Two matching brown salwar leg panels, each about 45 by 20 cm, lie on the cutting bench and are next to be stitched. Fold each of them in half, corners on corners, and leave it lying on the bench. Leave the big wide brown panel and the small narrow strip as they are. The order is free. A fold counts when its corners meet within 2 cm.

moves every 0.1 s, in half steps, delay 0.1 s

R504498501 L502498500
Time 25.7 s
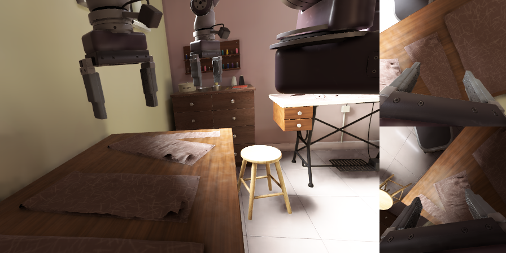C516 R514515424501600500429500429094e566413412 L470517343501600500429501429094e509403339

R513498505 L499502504500502500500
R531498515 L495508511500506500500
R555498529 L490514518500510500500
R577498542 L485518523500514502500
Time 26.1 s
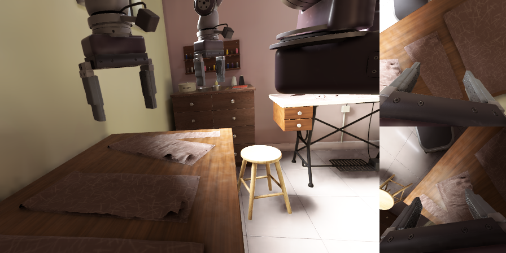C516 R518514426501600500429500429094e568412413 L468518345501600500427501432094e508404339

R590498549 L481522529500516502500
R597498550 L479526532500518502500
R599498553 L476528536502520500500
R597500552 L473530537502522500500
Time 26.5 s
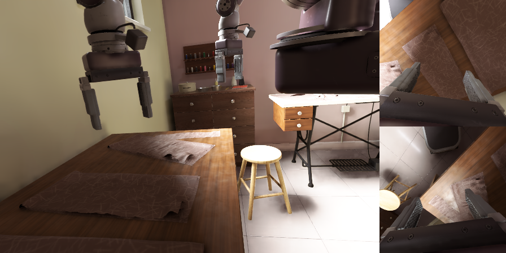C516 R540514438500600499429499429094e582405418 L463525352501600500418501443094e500410345

R597500552 L471532537500522502500
R599498553 L471532537500522502500
R601498553 L473530539502522502500
R601500551 L473530537502522502500
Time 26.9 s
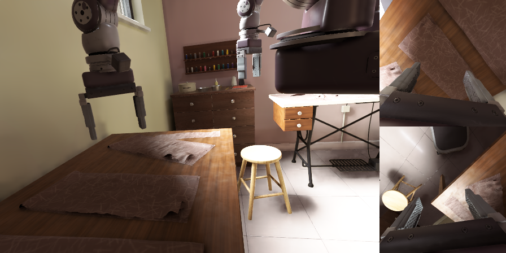C516 R558514448499600499429499429094e590403421 L457531360501600499410501456094e494416349

R601500553 L473530537502520502500
R599498553 L474530535502520502500
R597498552 L477526532500518502500
R595498550 L480522526500516502500
